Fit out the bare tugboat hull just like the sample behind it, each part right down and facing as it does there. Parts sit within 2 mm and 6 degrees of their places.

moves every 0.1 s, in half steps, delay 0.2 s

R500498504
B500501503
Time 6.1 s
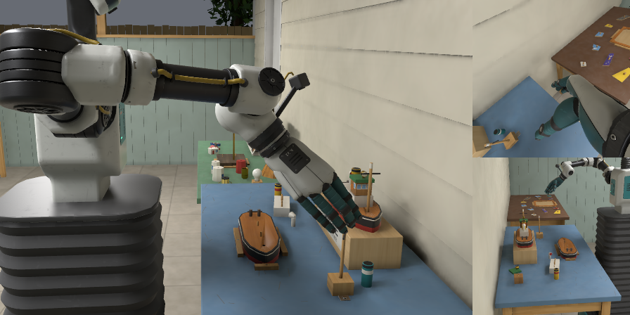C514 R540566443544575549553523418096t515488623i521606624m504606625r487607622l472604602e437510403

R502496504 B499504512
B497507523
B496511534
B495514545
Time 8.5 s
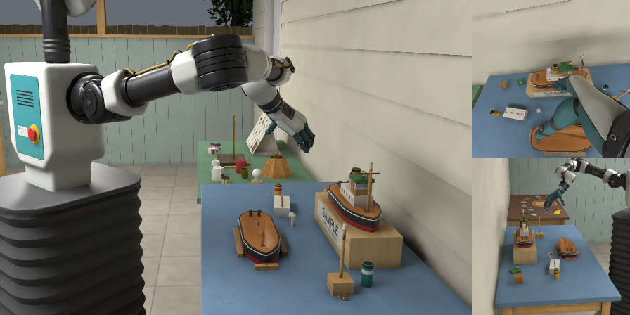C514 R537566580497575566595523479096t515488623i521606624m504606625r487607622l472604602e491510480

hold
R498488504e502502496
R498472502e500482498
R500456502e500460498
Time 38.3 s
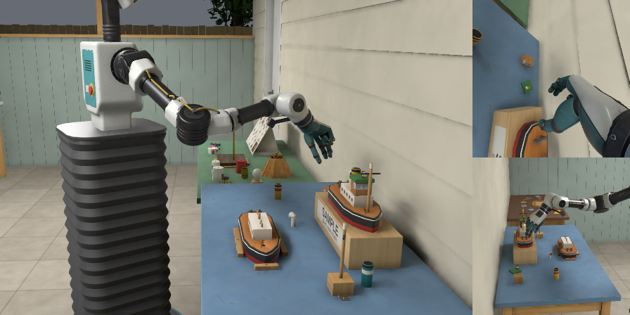C514 R575594636539590479548499587064t515508624i524586625m507586625r490540566l479539560e471560598

B501487556
B500489547
B500491538
B500493527
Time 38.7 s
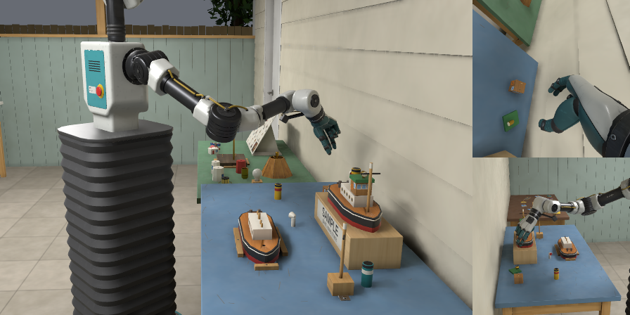C514 R585594667542590487531499595064t515508624i524586625m507586625r490540566l479539560e491560610

B500496515
hold
hold
hold
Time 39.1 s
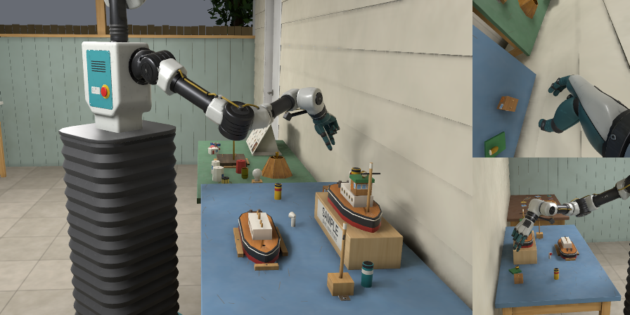C514 R588594682543590491522499597064t515508624i524586625m507586625r490540566l479539560e499560616

hold
hold
hold
hold
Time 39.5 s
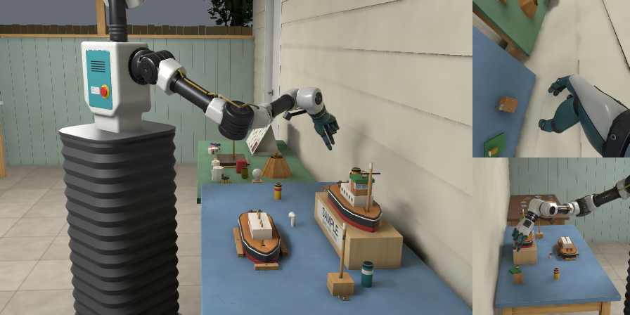C514 R588593682543590491522499598064t515508624i524586625m507586625r490540566l479539560e499560616

hold
R498518500500492498500
R498544500500484496500
R500562500497480494500
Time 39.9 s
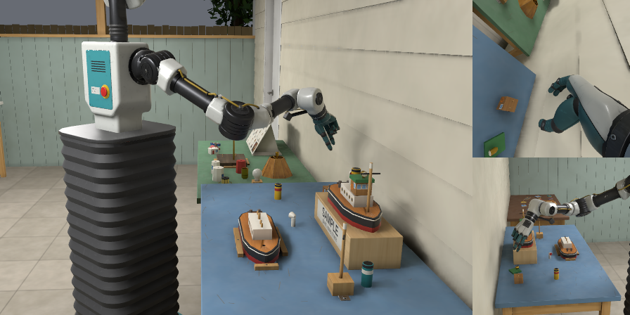C514 R588594682543590491522499597064t515508624i524586625m507586625r490540566l479539560e499560616

R502566502497478492500
R500566502499478492500
R500562500499478494500
R500560500499480494500
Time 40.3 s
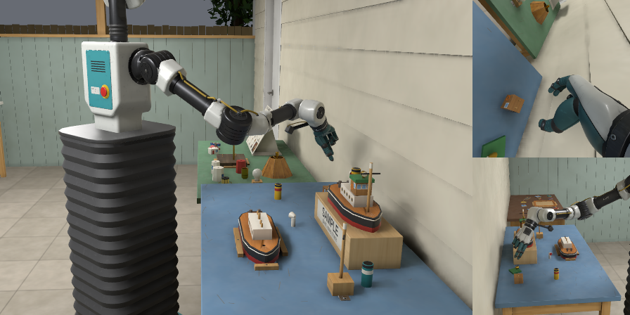C514 R589606682548588496509500600064t515508624i524586625m507586625r490540566l479539560e497565618

R500554500499482494500
R498550500500486496500
R498542500500492498500
R496524500
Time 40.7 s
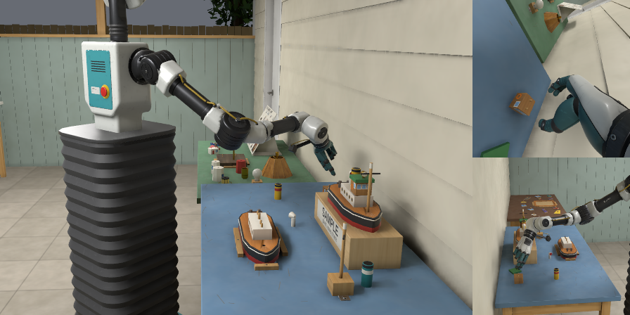C514 R589619682551586504494500600064t515508624i524586625m507586625r490540566l479539560e496570623

R496506502
hold
hold
hold
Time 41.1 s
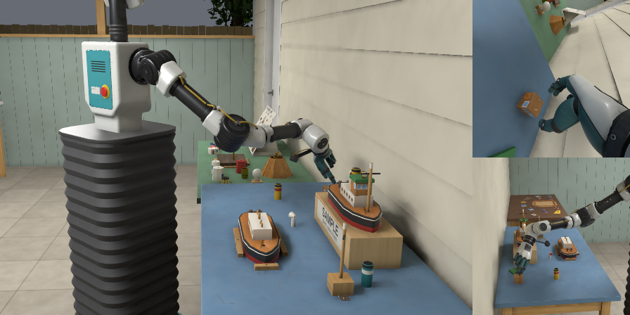C514 R589626682552585505490500600064t515508624i524586625m507586625r490540566l479539560e496572626

hold
R498516498
R496538496498500498500
R494546499
R496542500
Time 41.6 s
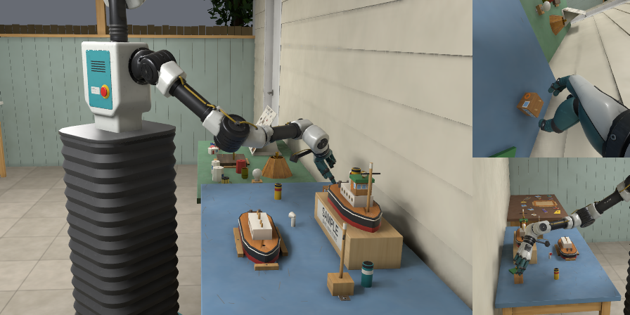C514 R589627682552585505490500600064t515508624i524586625m507586625r490540566l479539560e496573627

R498528500t500510500i500496500m500496500r500500499l500500499
R496518500t500503500i500497500r499500500l500499500
R496506500t500513499i500493500m500493499r500500499l500500499
R496500500t500498500i500499500m500499500r500500501l500500501
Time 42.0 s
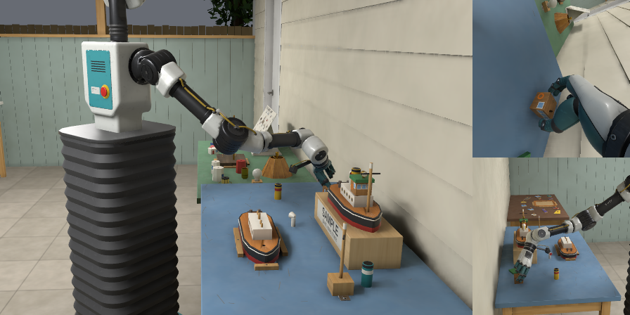C514 R589636682552585505490500600062t515509624i524585625m507586625r490540566l479539559e495576631

hold
Rt499503500i500494500m500495501
Rt500511500i500488500m500489500
Ri500488500m500488500r500500499
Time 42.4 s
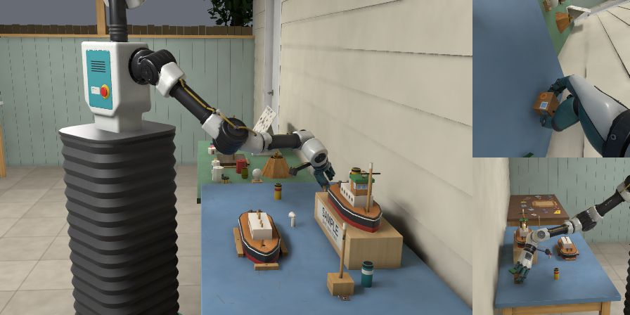C514 R589638682552585505490500600053t515514624i524581625m507582625r490540566l478539560e495576632

Rt500502500i500499500m500499500
Rt501514497i499495498m499496498r500500498l501500498
Rt503528492i498489497m499490496r500500497
R496494500t503534489i498483496m499485495r500500497l501500497
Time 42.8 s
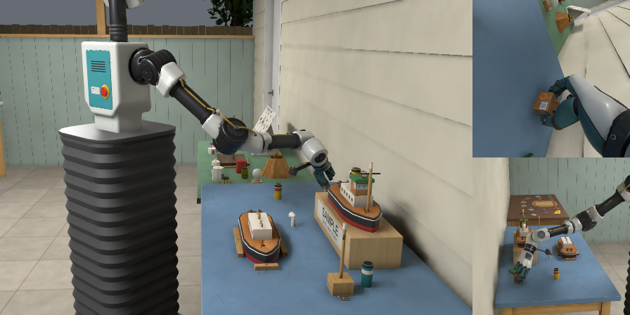C514 R589638682552585505490500600040t515518625i524574626m507574626r490540566l478539560e495576632

R496478502r500500497
R496462500t503533489i499480495m500482494r500500497l501500497
R498454500r500500497
R498456500r500500497l500500498
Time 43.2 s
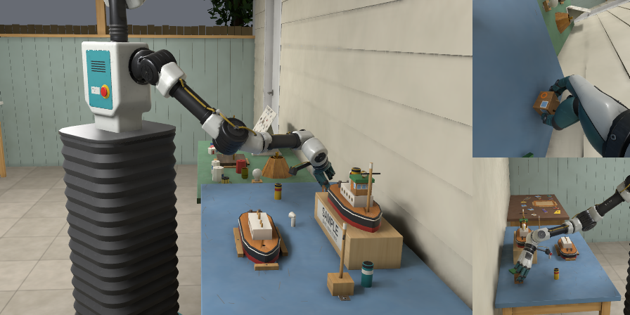C514 R589636682552585505490500600038t515522624i523575625m506575625r490540563l479539557e495576631

R496472500t503534488r500500497l500500498
R496488500
Rr500501498l500501498
hold
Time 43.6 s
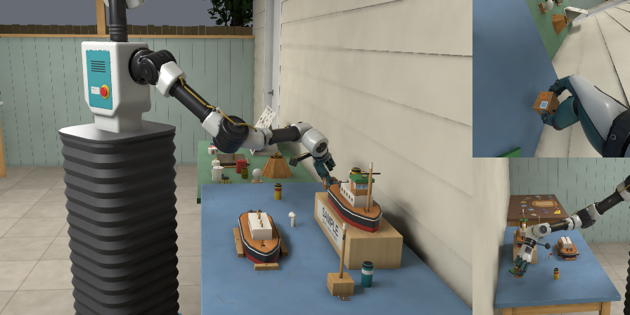C514 R589629682553585505490501600038t515521624i524574625m507574625r490540560l479539555e495573627

R496492502502498500500
R488478505502492500500r499501499l500501499
R481460508500486500500
R471442513500480498500
R461430517500474500500r500501499l500501499
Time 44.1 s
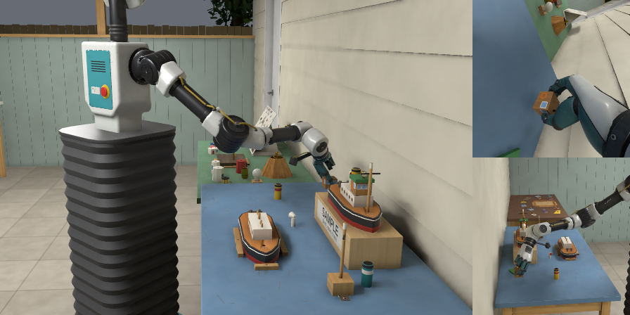C514 R588628682552585507488500599038t515521624i524574625m507574625r490541558l479541552e495573626

R458422520500470500500
R458422520500468500500
R460424520500468500500
R463428517500472500500
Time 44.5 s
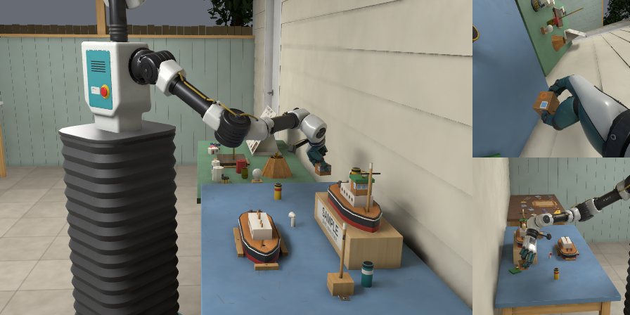C514 R581614686551585515471500596038t515521624i524574625m507574625r490542556l478542551e497565618

R469440515500478500500
R475454512500482502500
R485472507
R494488503500496500500
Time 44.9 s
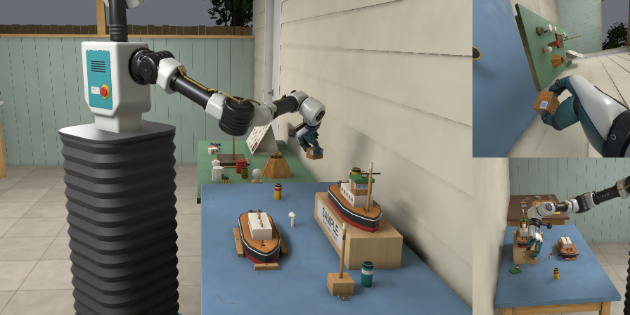C514 R574600690548584525452501588038t515521624i524574625m507574625r490542556l478542551e500555612

hold
hold
hold
B499500494
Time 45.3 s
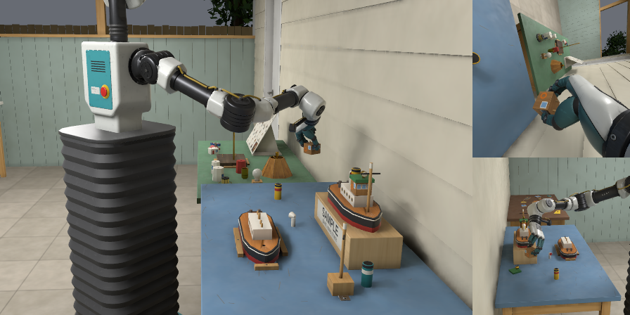C514 R572597690546585527448500585038t515521624i524574625m507574625r490542556l478542551e500553612

B498499484
B497498473
B495497461
B494496451
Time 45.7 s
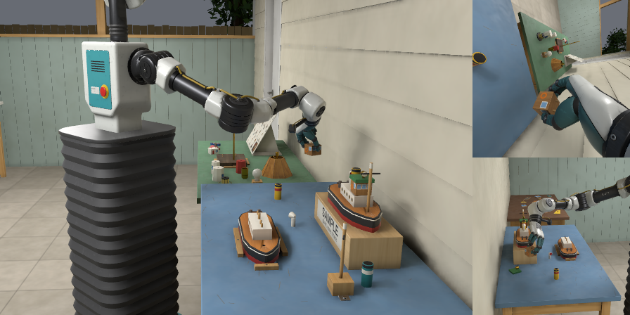C514 R572597685547585526451501587038t515521624i524574625m507574625r490542556l478542551e499554609

B493496443
B492496436
B491495429
B490495426
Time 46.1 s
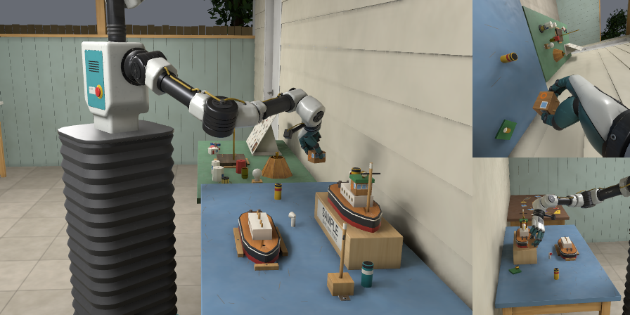C514 R571597654550585518465500594038t515521624i524574625m507574625r490542556l478542551e487553593

B490495423
B490495422
B490495424
B490495425
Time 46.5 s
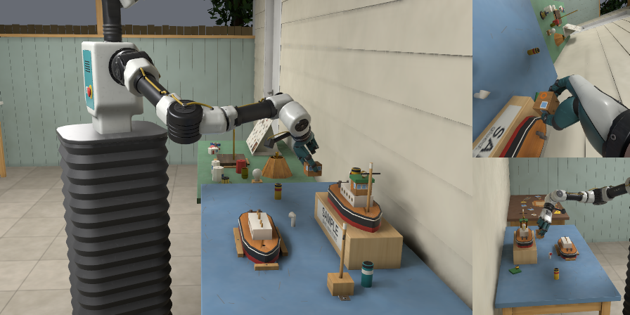C514 R559597611553585507487500599038t515521624i524574625m507574625r490542556l478542551e464553571

B491495430
B492496436
Rt505534488i497481495r500501499 B493496443
B494497454
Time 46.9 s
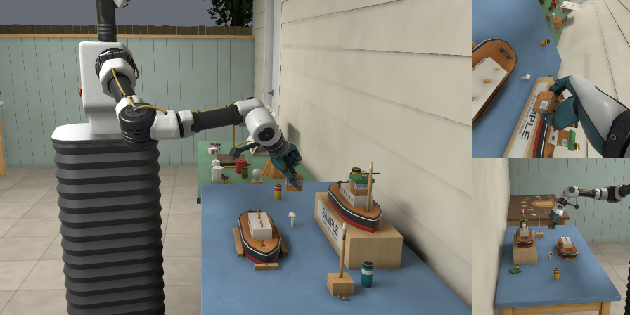C514 R541597577553585496507500600038t515521624i524574625m507574625r490542556l478542551e437553554

B495498463
B497498474
B499499486
hold
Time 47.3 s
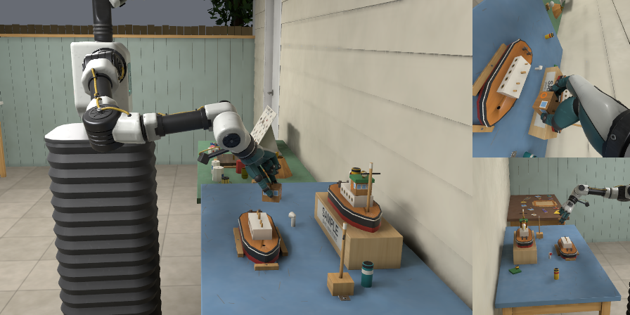C514 R522597553552584488522500597038t517521624i523574625m507574625r490543556l478542551e418553547

hold
Rt502534488m499484495
hold
hold
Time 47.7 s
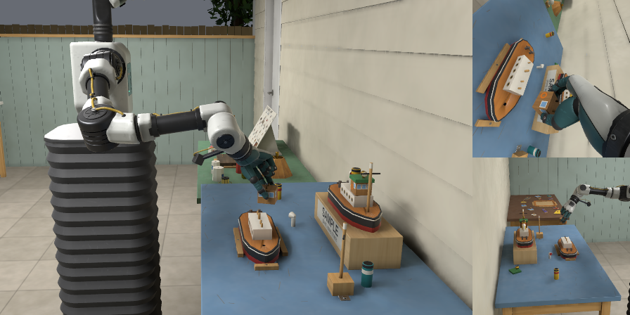C514 R521597551552585487524500597038t517521624i523574625m507574625r490543556l478542551e414553546

R492516519500486500500
R487536539500474500500
R486550549500466500500
R486554549500464500500
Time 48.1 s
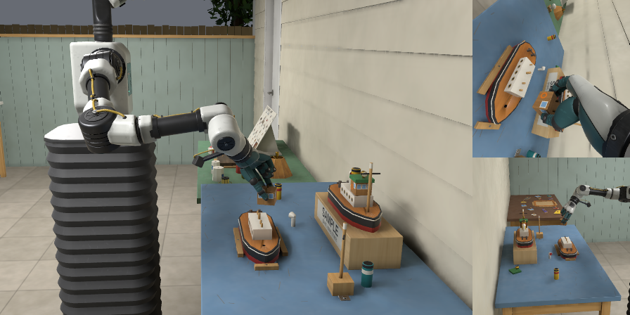C514 R520600553552585491517500598038t516521624i523574625m507574625r490543556l478542551e415555547

R491554537500472500500
R494548523500484500500
R495530510t501534488
hold
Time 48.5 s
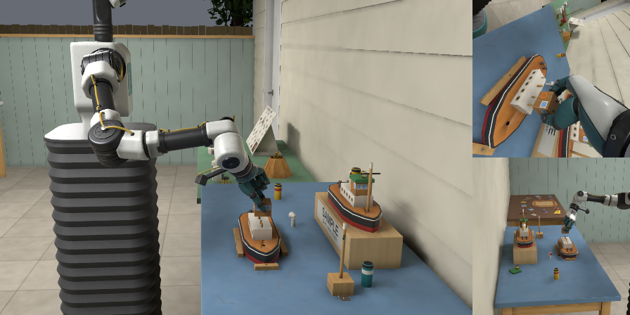C514 R518610562554584501497500600038t516521624i523574625m507574625r490543556l478542551e418565553

hold
hold
hold
R500502504
R500508504500498500500
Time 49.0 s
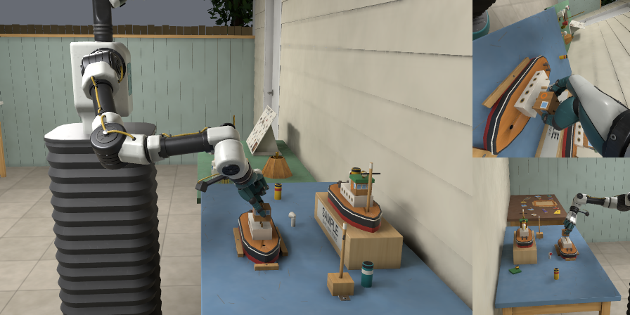C514 R518615563554584503494500600038t514521624i523574625m507574625r490543556l478542551e419567555

R498510504
R498508504
R498506502
R498504502
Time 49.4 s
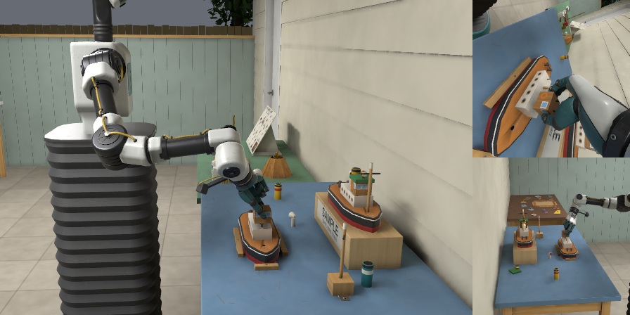C514 R518616563553584504493500600038t514521624i523574625m507574625r490543556l478542551e420568556

R498504502
hold
hold
R500496502
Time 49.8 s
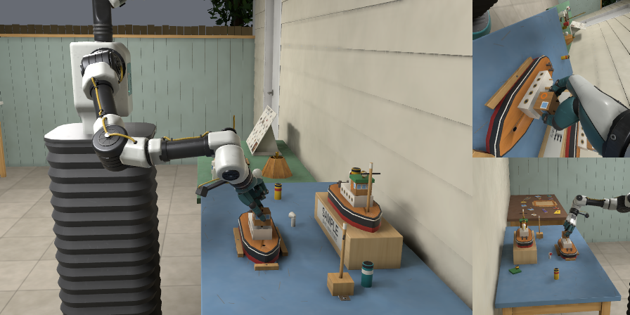C514 R517618563553584504493500600038t514521624i523574625m507574625r490543556l478542551e420569557

hold
hold
R500500502
R500506502
